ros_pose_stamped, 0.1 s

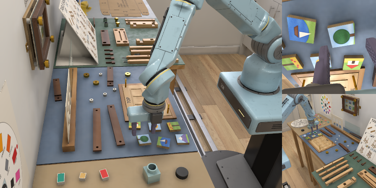R 545 227 46, 0 0 -100, 100 7 0, 50. Base. Camera 715 882 640, -16 -81 -56, -99 15 6
pose: {position: {x: 0.5451, y: 0.2271, z: 0.0460}, orientation: {x: -0.681, y: -0.733, z: -0.001, w: 0.000}}
gripper: {position: 0.0501}
base: {forward: 0.0000, left: 0.0000, turn_left: 0.000}

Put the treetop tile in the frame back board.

pose: {position: {x: 0.5448, y: 0.2268, z: 0.0260}, orientation: {x: -0.681, y: -0.733, z: -0.004, w: 0.001}}
base: {forward: 0.0000, left: -0.0001, turn_left: 0.000}
